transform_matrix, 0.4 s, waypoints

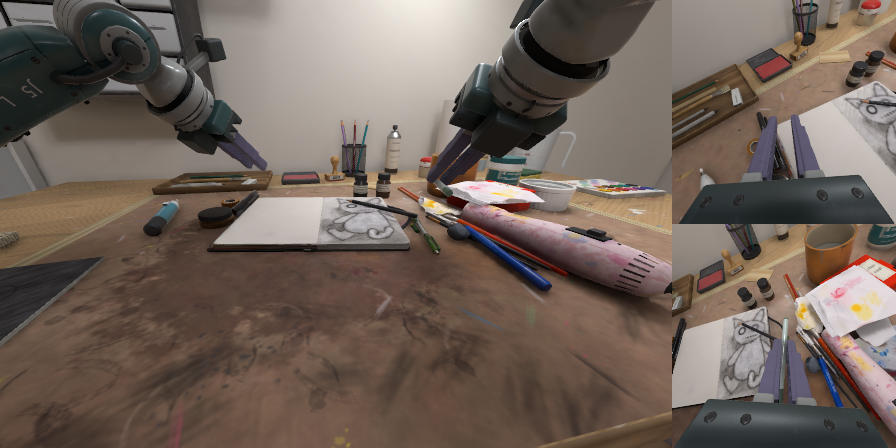R 524 116 92, 55 47 -69, 37 -88 -30, 7. L 438 428 93, 76 26 -60, 27 -96 -7, 20. Head 35 24. Camera 175 53 160, 75 53 -41, 58 -82 0
right matrix: 0.749 0.374 0.547 0.524 0.092 -0.876 0.473 0.116 0.657 -0.304 -0.690 0.092; gripper: 0.007
left matrix: 0.594 0.274 0.757 0.438 0.112 -0.959 0.260 0.428 0.797 -0.069 -0.600 0.093; gripper: 0.020
head: 0.615 0.420

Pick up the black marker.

right matrix: 0.663 0.511 0.547 0.531 0.254 -0.841 0.477 0.114 0.704 -0.177 -0.688 0.081; gripper: 0.000
left matrix: 0.636 0.501 0.587 0.443 0.358 -0.865 0.351 0.469 0.684 -0.014 -0.730 0.075
head: 0.615 0.422
